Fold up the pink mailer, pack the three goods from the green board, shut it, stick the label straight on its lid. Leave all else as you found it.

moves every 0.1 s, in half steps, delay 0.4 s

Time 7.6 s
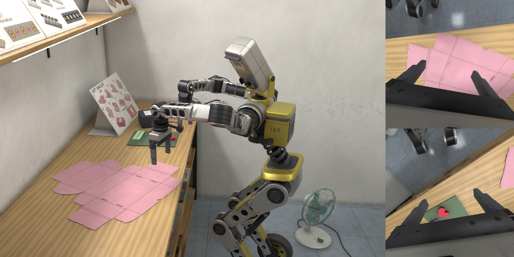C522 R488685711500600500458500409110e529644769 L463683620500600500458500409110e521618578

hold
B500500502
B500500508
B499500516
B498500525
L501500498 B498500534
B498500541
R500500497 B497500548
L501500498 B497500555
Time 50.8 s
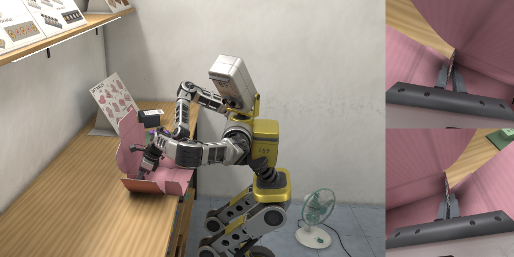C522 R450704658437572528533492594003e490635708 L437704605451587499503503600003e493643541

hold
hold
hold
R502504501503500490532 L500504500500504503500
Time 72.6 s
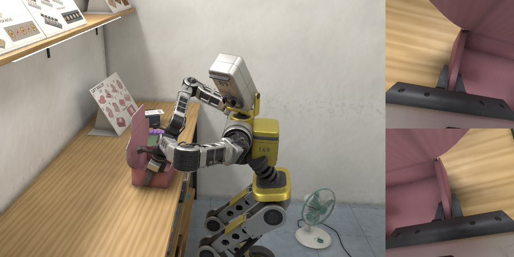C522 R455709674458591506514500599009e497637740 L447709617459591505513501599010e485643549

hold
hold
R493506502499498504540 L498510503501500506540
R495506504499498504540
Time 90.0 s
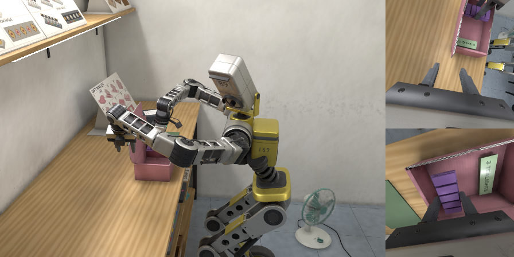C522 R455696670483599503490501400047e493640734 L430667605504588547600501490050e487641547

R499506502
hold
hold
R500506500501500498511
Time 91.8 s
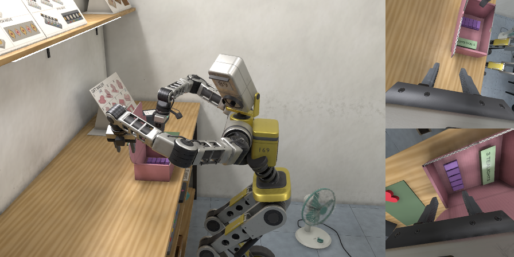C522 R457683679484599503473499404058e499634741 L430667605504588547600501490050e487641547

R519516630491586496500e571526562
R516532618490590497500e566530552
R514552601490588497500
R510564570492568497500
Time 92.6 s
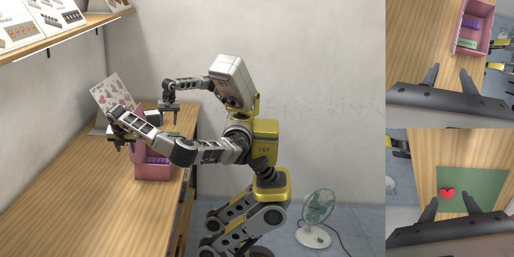C522 R465692735496600501400496496058e529645773 L430667605504588547600501490050e487641547

hold
hold
R500526500500500500523
R498552499
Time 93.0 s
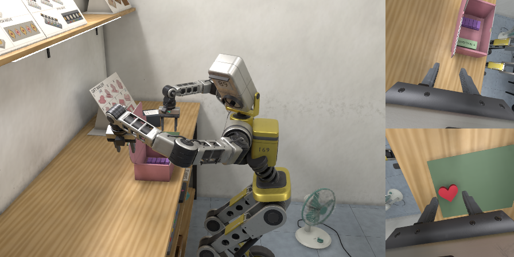C522 R465699737497600501400497504058e529647773 L430667605504588547600501490050e487641547

R498560499
R500550500
R500528500
R499510502
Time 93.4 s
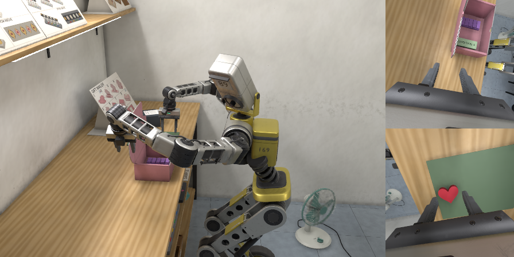C522 R465703737497600501400497504072e529647773 L430667605504588547600501490050e487641547

hold
R500500500
R500500500500500500473
hold
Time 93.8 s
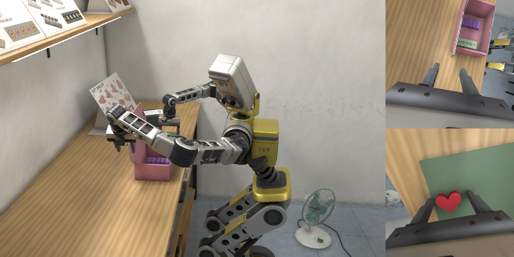C522 R465711737497600501400497504081e529651774 L430667605504588547600501490050e487641547

hold
hold
R500492500
R503456500500500500497e504480498
R502416497e504468495
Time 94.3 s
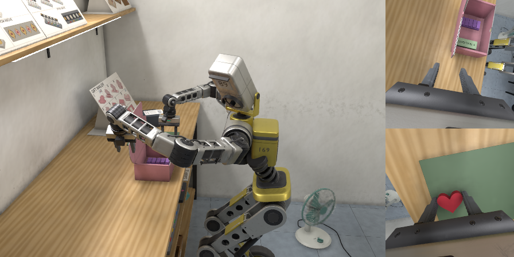C522 R465711737497600501400497504057e529651774 L430667605504588547600501490050e487641547

R503396490e502458491
R501402476e491460486
R496428442
R491460406500502500500
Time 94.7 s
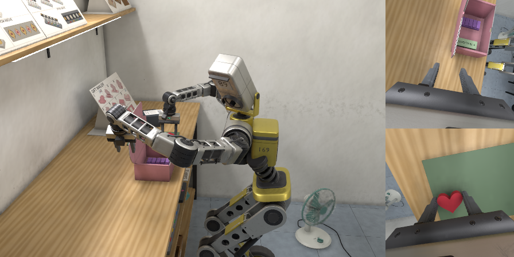C522 R465705737496600501400496504057e529650774 L429667605504588547600501490050e487641547

R490484384500504500500
R487496378500504500500
R487502378e431472435
R487502378500502500500e434472428
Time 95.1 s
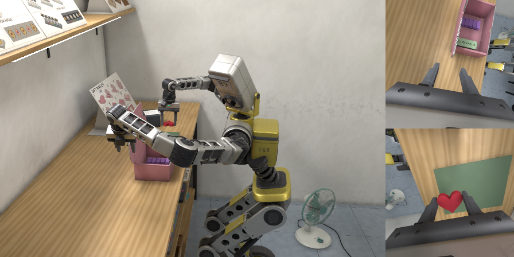C522 R465687725496600501400496504057e524640768 L430667605504588547600501490050e487641547

R488500380e438478423
R487500378497502500500e440484417
R487500378e445486411
R487502378499502502500
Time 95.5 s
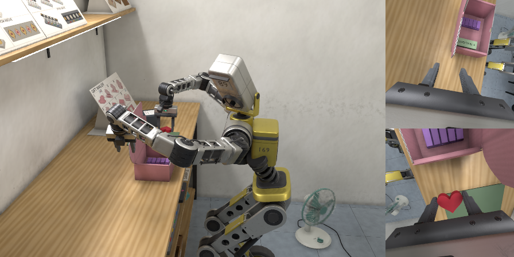C522 R463686703497600501400497506057e513636759 L429667605504588547600501490050e487641547

R488502380500502500500
R489502386500502500500
R491506406
R492510431499502502500
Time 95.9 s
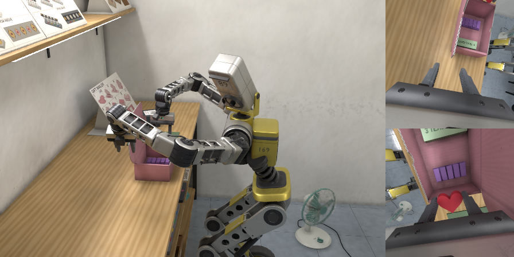C522 R460687677497600501400497508057e500632741 L430667605504588547600501490050e487641547

R494508465
R498502489
R500500500
hold
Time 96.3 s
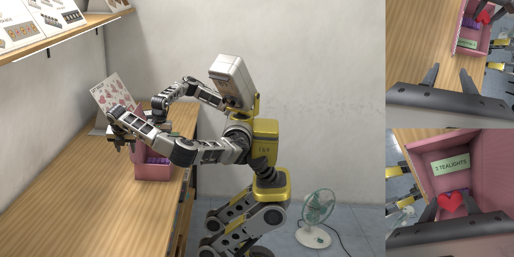C522 R458688654497600501400497509057e492632720 L429667605504588547600501490050e487641547

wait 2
R497540500
R497580500
R497598500
R497590500
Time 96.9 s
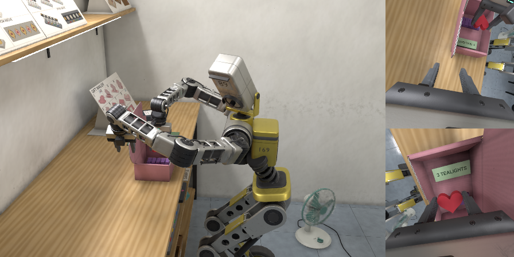C522 R458688652496600501401496510057e491632716 L429667605504588547600501490050e487641547

R497570500e491528496
R499546502
R499522502
hold
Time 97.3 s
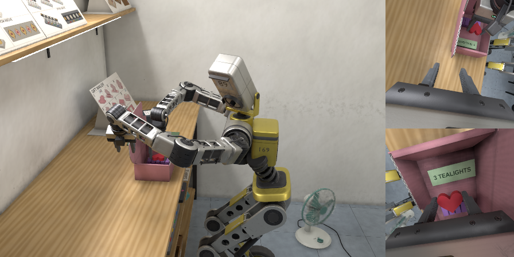C522 R457702652496600501401496510057e489638716 L429667605504588547600501490050e487641547

hold
hold
R499502502500500500511 L500500500500500500507
hold
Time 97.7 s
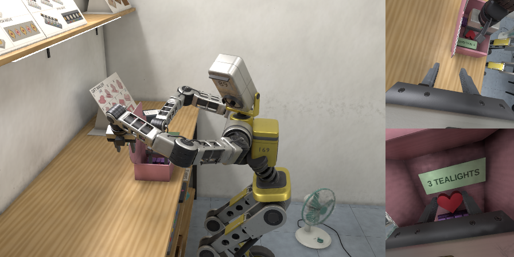C522 R457712652496600501401496510057e487643716 L430667605504588547600501490050e487641547

L500500500
R500500500
R500472500 L502500501
R503422500 L506502505
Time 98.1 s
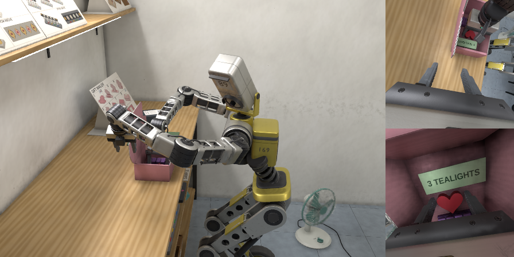C522 R457712652496600501401496509068e487643716 L430667605504588547600501490057e487641547

R504384501 L511502508
R506374502 L509502512
R506392525494500501500 L504502515
R507422563484500501500 L501502516
R506450598477500500500 L502502517
